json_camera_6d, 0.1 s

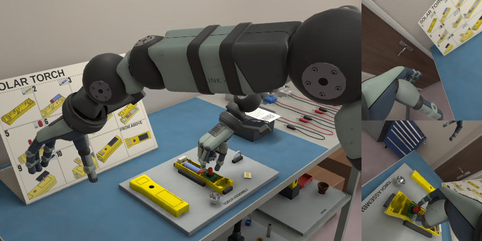R 78 123 1033, -8 92 38, -86 13 -49, 15, tips 13 21 105, 13 58 105, 5 37 60, -8 34 54. L -187 81 660, -3 91 42, 93 19 -33, 81, tips 13 10 103, 18 -89 104, 3 -89 105, -11 -90 102. Base. Camera 602, 3 -90 -43
{"right": {"position": [0.078, 0.123, 1.033], "rotation": [0.503, 0.368, -0.782, -0.860, 0.126, -0.494], "gripper": 0.015, "thumb": [0.013, 0.021, 0.105], "index": [0.013, 0.058, 0.105], "middle": [0.005, 0.037, 0.060], "ring": [-0.008, 0.034, 0.054]}, "left": {"position": [-0.187, 0.081, 0.660], "rotation": [0.376, -0.382, 0.844, 0.926, 0.186, -0.329], "gripper": 0.081, "thumb": [0.013, 0.010, 0.103], "index": [0.018, -0.089, 0.104], "middle": [0.003, -0.089, 0.105], "ring": [-0.011, -0.090, 0.102]}, "base": [0.000, 0.000, 0.000]}

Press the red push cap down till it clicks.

{"right": {"position": [0.078, 0.117, 1.030], "rotation": [0.503, 0.368, -0.782, -0.860, 0.126, -0.494], "gripper": 0.015, "thumb": [0.013, 0.020, 0.105], "index": [0.013, 0.058, 0.105], "middle": [0.005, 0.038, 0.060], "ring": [-0.008, 0.033, 0.056]}, "left": {"position": [-0.187, 0.081, 0.660], "rotation": [0.376, -0.382, 0.844, 0.926, 0.186, -0.329], "gripper": 0.081, "thumb": [0.013, 0.010, 0.103], "index": [0.018, -0.089, 0.104], "middle": [0.003, -0.089, 0.105], "ring": [-0.011, -0.090, 0.102]}, "base": [0.000, 0.000, 0.000]}
